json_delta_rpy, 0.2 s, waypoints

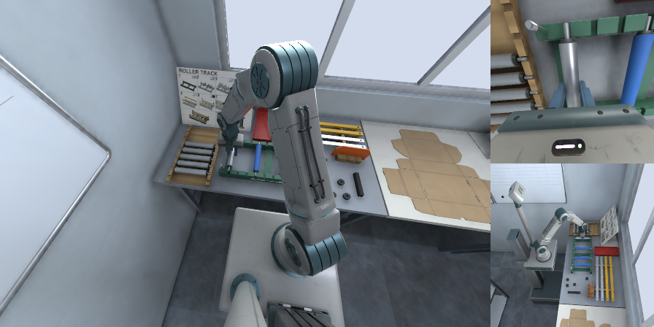R 448 289 68, 0 0 -100, 1 -100 0, 27. Base. Camera -9 160 731, 52 7 -85, 14 -99 0

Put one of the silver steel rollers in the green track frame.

{"arm": {"position": {"x": -0.4, "y": -0.4, "z": -0.8}, "rotation": {"roll": 0.4, "pitch": 0.1, "yaw": 0.0}, "grip": 0.00}}
